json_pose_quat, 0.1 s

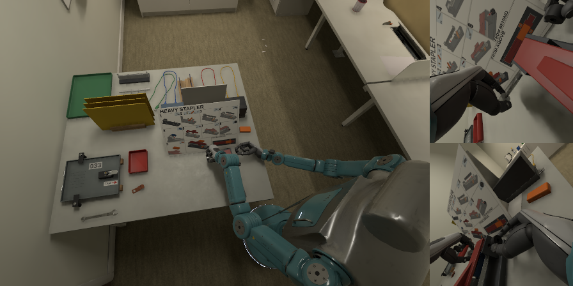R 556 -41 905, 47 88 -1, 85 -46 -26, 10, tips 15 30 124, 16 64 125, 6 45 62. L 640 114 911, 20 37 -91, -88 47 -1, 9, tips 15 -30 124, 15 -62 125, 7 -45 63. Base. Camera 362 402 1966, 27 -32 -91, -69 -72 5
{"right": {"position": [0.556, -0.041, 0.905], "rotation": [0.437, -0.651, -0.282, -0.554], "gripper": 0.010, "thumb": [0.015, 0.030, 0.124], "index": [0.016, 0.064, 0.125], "middle": [0.006, 0.045, 0.062]}, "left": {"position": [0.640, 0.114, 0.911], "rotation": [0.187, -0.503, 0.837, 0.108], "gripper": 0.009, "thumb": [0.015, -0.030, 0.124], "index": [0.015, -0.062, 0.125], "middle": [0.007, -0.045, 0.063]}, "base": [0.000, 0.000, 0.000]}

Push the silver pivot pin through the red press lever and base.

{"right": {"gripper": 0.000, "thumb": [0.016, 0.044, 0.120], "index": [0.017, 0.050, 0.121]}, "left": {"position": [0.638, 0.112, 0.911], "rotation": [0.175, -0.503, 0.840, 0.105], "gripper": 0.000, "thumb": [0.018, -0.053, 0.116], "index": [0.019, -0.041, 0.116]}}
